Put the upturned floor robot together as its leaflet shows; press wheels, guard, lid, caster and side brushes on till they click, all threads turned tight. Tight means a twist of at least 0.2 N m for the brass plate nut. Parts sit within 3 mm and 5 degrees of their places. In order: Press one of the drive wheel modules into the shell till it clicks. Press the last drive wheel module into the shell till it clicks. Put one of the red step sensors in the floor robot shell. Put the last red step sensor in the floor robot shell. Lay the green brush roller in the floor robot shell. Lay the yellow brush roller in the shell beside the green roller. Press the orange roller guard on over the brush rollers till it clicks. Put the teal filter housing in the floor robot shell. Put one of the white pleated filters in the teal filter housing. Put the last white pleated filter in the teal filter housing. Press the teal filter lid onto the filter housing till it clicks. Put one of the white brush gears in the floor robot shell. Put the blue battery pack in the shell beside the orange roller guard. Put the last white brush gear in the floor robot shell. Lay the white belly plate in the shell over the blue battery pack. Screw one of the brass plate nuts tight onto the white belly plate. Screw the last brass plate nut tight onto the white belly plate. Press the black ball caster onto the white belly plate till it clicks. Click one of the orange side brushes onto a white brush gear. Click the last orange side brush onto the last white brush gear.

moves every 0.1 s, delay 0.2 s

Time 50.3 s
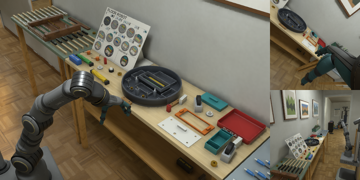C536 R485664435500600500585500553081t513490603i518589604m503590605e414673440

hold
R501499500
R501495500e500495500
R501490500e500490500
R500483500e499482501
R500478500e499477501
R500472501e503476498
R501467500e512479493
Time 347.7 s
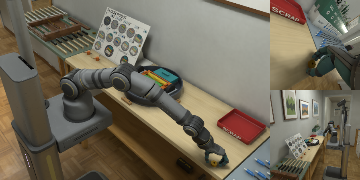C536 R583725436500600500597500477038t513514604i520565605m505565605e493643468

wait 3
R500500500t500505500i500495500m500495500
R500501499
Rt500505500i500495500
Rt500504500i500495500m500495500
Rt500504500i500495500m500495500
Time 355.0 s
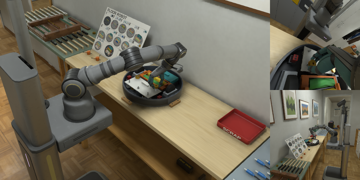C536 R531708546501600500402501482018t512523604i520553605m505554605e500644502

R500502500
R500503500
R500505499
R500506499
R500506499
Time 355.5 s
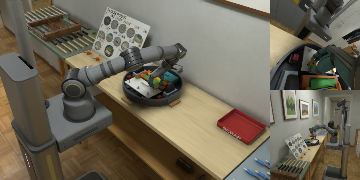C536 R531709546501600500402501482018t512523604i520553605m505554605e500644502

R500505500
Re503505499
hold
hold
hold
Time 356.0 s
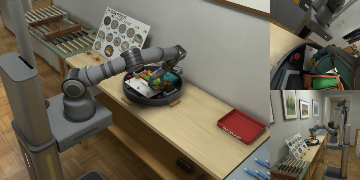C536 R531712546500600500402501482018t512523604i520553605m505554605e500645502

hold
R500500500500512501500t501513497m500494498
R500500500500525500500t501516495i499494498m500493497
R500500500500545500500t501517495i499493498m500492497
R500500500499560499500
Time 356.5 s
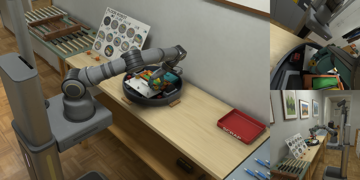C536 R531712546500600500401500487018t512523604i520553605m505554605e500646501

R500500501498571497500
R500499501497577496500
R500499501496579496500
R500499501495580496500
R501500501494579497500
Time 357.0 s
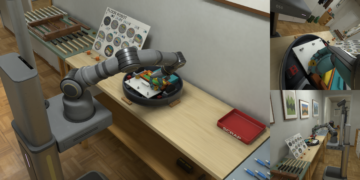C536 R530712546503600496424505565018t512523604i520553605m505554605e496637489

R501500501493579498500
R502500500494579500500
R502500499495578500500
R502500498497571500500
R502500498499564500500
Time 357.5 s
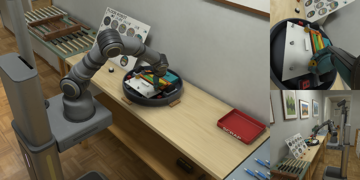C536 R530712547496599487520514597018t511523604i520552605m505554605e480619487

R501499498500558499500
R501499498500554499500
R500499498500552500500
R500499498499552500500
R500499498499558500500t503516495i499492498m500490497
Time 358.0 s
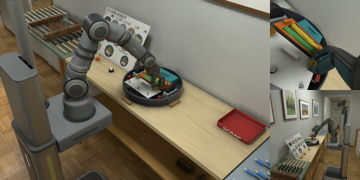C536 R531712546486599493586515549018t512524604i520553605m505555605e465610504

R500500497498565500500
R499500497498572499500
R499499498497576499500
R498499498497578499500
R498500499498579500500
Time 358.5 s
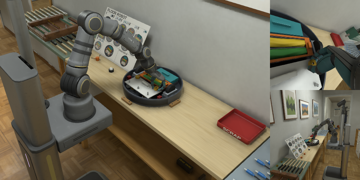C536 R531712546485599506594517470018t514524605i521553606m506555605e457612520

R498500499498579500500
R497500500499578501500
R497500500499578501500e529532521
R497500501500578501500
R498500501500578501500
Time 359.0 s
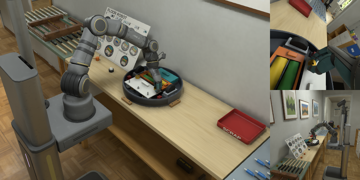C536 R531712546498599515518515403018t514523605i521553606m506554605e460622536

R498500501500576501500t500517494m499492497
R498500501500566501500
R499500501500552501500
R499500501500533500500
R500499501500518500500
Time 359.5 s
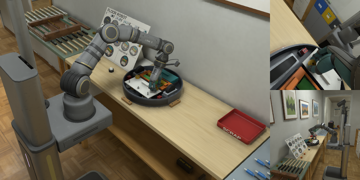C536 R531712546511599510428514432018t514523604i521553606m505554605e472633539

hold
hold
hold
Rt499517495
Rt499514496i498494498m500494498
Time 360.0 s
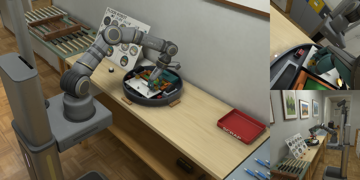C536 R530712546512599507414514450018t514523604i521552606m505554605e475635538

R500500500501498499500t500505499i499498499m500498499
R500500501501497499500t501500500i500501500m500501500
R500500501501493499500t500499500m500501500
R500499500500488500500t500499500i500502500m500502500
R500499500500477500500t499498500i500502500m500502500
R501499499500465500500t499496500i500505500m500505500
R501498499500450500500t499496499i500506499m500504500
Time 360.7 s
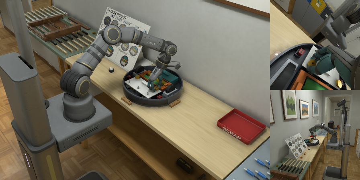C536 R530712546512599508417515446022t515521605i521555606m505555605e475634538

R502498498500438500500t499498500i499504500
R501498499500429500500t499500500
R501498500500425500500
R501499500500424500500
R501499500500423500500
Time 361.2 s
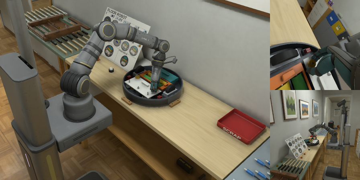C536 R531711546504599514467515407031t513517605i520561605m505560605e468629539

R502499500500423499500
R501499501500423499500
R501500501500423499500
R500500502500424500500
R500500502500426500500
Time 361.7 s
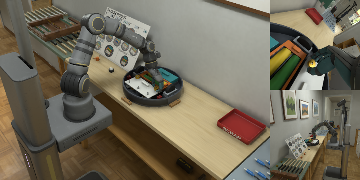C536 R531711546490599511563515424030t513518605i520561606m505560605e458617530

R500500501501429500500
R500499501501434499500
R501498500501440499500
R502498500501444499500
R502498500501444499500
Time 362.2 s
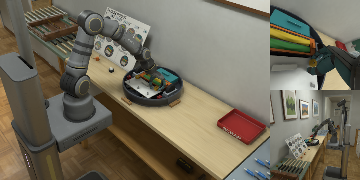C536 R530712546483599498598517512030t513518605i520561606m505560605e459610515

R502498500501442500500
R501497501502438500500
R501497502503432501500
R500497502503428501500
R500497501503425501500
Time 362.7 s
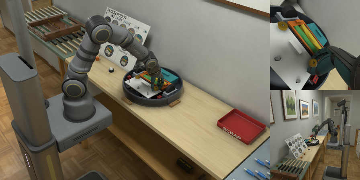C536 R530712546491598486561517577030t513518605i520561606m505560605e469611499

R500498500502424501500
R500499499501423502500
R500499498501423501500
R500500498500424501500
R500500498500424501500
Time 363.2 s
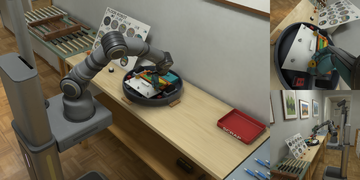C536 R530711546505599485468516593030t513518605i520561606m505560605e485623488

R500501498500424501500
R500501498499423501500
R500502499499424500500
R500501499499428500500
R500501500499440500500
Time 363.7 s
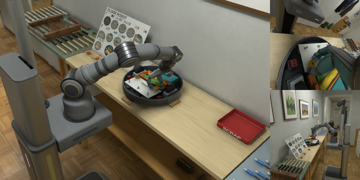C536 R531711546515599498403515520030t513518605i520561606m505560605e495635495

R499500500499456501500
R500500500499474500500
hold
R500500500500495500500
hold
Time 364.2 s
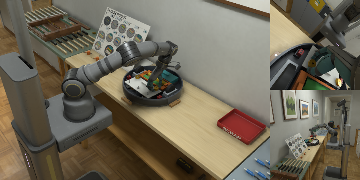C536 R530712546512599508416514447030t513518605i520561606m505560605e497638503

hold
hold
R500500499500501500500t500505500i500494500m500496500
R500500499500502500500t500506500m500495500
R500499499500506500500i500494500
R500499500500512500500t499500500i500493500m500495500
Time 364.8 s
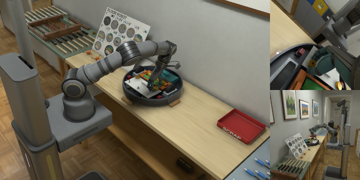C536 R530712546512599508419514444029t513519605i520560606m505560605e496638503

R500499500500524500500i500495499m500495500
R500500501500536500500t500500499i500499499m500495500e502502489
R500500501500552500500t501509498i499496499m500499499
R501500502500564500500t502515496i499494498m500496497
R501499502500573500500t502519495i499491498m500493497
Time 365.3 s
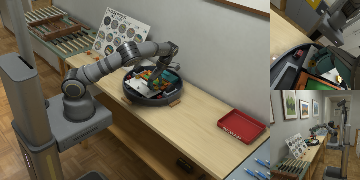C536 R530712546513599506409514462021t512520605i520553606m505554606e497638501

R501499502500576500500t502516496
R501499502500578500500m499492497
R501499501501578500500t502516495i498491497
R502499501501579500500
R502499500501579500500
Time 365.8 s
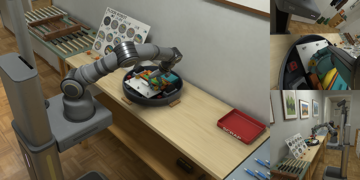C536 R530712546513599492415515550018t512523604i521552606m506555605e493632492

R502500500500578500500
R502500499500578500500
R502500498500578500500
R502500498500577500500
R501500498500570499500
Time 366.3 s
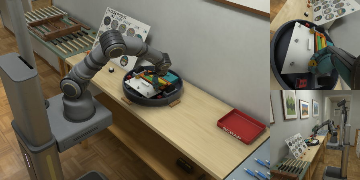C536 R530712547499599484502516599018t512523604i520552605m505554605e480619489

R501500498500561499500
R500499498501555499500
R500499498501551499500
R500499498500550500500
R500500498499550500500
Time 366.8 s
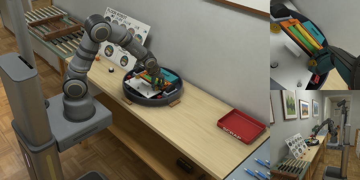C536 R531712546487599491580516557018t512524604i521553606m505555605e466610504

R499500498498557500500
R499500498498565500500
R499499497498573499500
R499499498497576499500t503514496i498490497m500490496
R498499498497578499500
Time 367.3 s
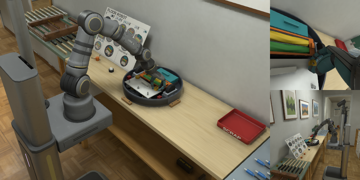C536 R531712546484599503598517489018t512524604i521553606m505555605e457611520

R498500499497578500500e512531538
R497500499498578500500
R497500500499578501500
R497500500500577501500t501516496m500492497
R497500501500577501500
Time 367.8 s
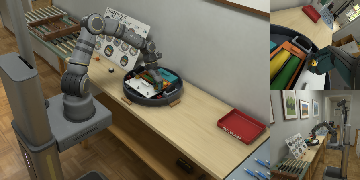C536 R531712546494599514539515409018t514523604i521553606m505554605e458622536

R498500501500577500500
R498500501500576501500
R498500501500567501500
R499500501500554501500
R499500501500535501500
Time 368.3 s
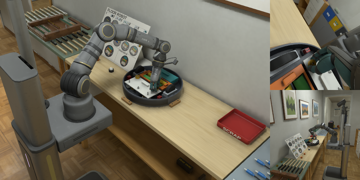C536 R531712546510599512441515421018t514523605i521553606m505554605e470633541

hold
R500500501500508500500
hold
hold
hold
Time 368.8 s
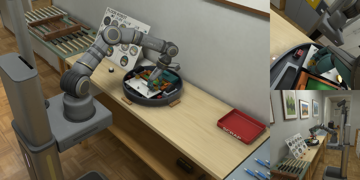C536 R530712546513599506410514458018t514523605i521552606m505554605e475636539

R500499500500498500500t500514496i498492498m500494498
R500499500500497500500t500506499i499497499m500497499
R500499500500493500500t500499500i500501500m500501500
R500499500501487500500t500499500
R500499500501476500500t500498500i500502500m500502500
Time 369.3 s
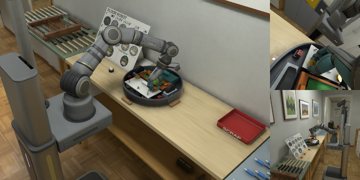C536 R530712546513599506410514458019t514522605i521553606m505554605e475636539

R501499499500464500500t500498500i500502500m500502500
R501499499500448500500t500496500i500505500m500505500
R501498499500436500500t499497499i499506499m500504500
R501498499500427500500t499499499i499504499
R502498499500424500500
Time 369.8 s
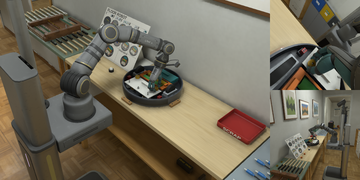C536 R530712546509599512435515425027t514518605i521557606m505558605e472635540

R502499500499422499500t499501500
R502499500499422499500
R501499501500421499500
R501500501500421500500
R501500501500421500500
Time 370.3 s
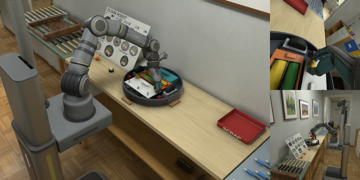C536 R531711546495599514530515406029t513518604i520560605m505560605e460624538

R500500501500422500500
R500500501500425499500
R500499501501428499500
R500499501501435499500
R501498501501441499500
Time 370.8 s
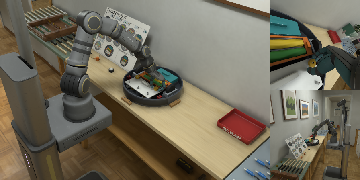C536 R530712546484599503597516479029t513518604i520560605m505560605e456613523

R501498500501446499500
R501498500500447499500
R502498500501446500500
R501497501501444500500
R501498502502438501500
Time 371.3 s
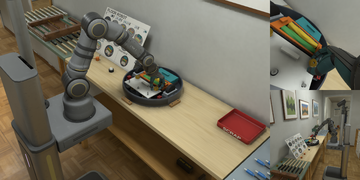C536 R530712546487599490582516554030t513518604i520560605m505560605e463610507

R500497502502431501500
R500498501503426501500
R500498500503423501500
R500498499502422501500
R500499499501422501500
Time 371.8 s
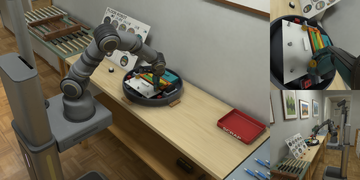C536 R530712546499599484510516598029t513518604i520560605m505560605e476616492

R500500499500422501500
R499500499500422501500
R499501498500422501500
R499501498499422501500
R500501498499423501500
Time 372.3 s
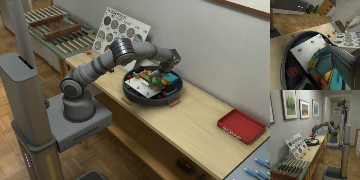C536 R530711546513599492419515557029t513518604i520560605m505560605e491629491

R500501498499424500500
R500501499499434500500
R500501499499447500500
R500501500499466500500
hold
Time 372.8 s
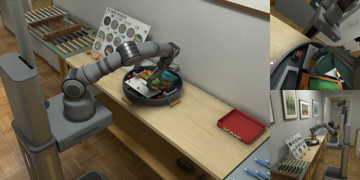C536 R530712546514599506408515463029t513518604i520560605m505560605e496637501

hold
hold
hold
hold
R500499500500501500500t500505500i500496500m500495500
R500499500500502500500
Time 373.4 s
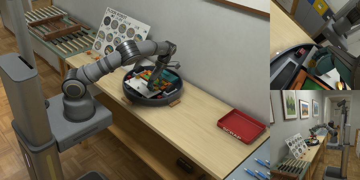C536 R530712546512599508419515444029t513518604i520560605m505560605e496637503

R500499500500506500500
R500500500500512500500t500499500i500496500m500495500
R500500500500524500500m500495500
R500500500500536500500i500496500m500498500
R500500500500552500500t500504499i500501500
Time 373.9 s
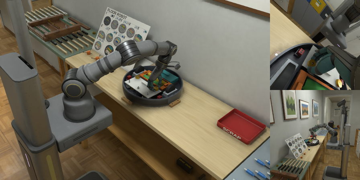C536 R530712546513599507415515450023t513520605i520556605m505555605e496637503

R501500501500564500500t501511498i499498499m500496498
R501500502500573500500t501516496i499495499m499492497e493487472
R501499501500577501500t502517496i499493498m499492497
R501499501501578501500i499492498m500492497
R501499501501578501500m500492497
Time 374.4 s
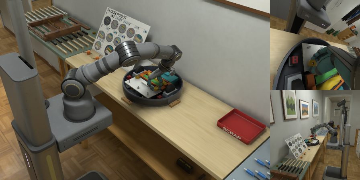C536 R530712546515599496404516522019t511523604i520554605m505554605e495635498

R501499500501579500500
R501499500500579500500t504516495
R501499499500579500500
R501499499500579500500
R501500498500579500500
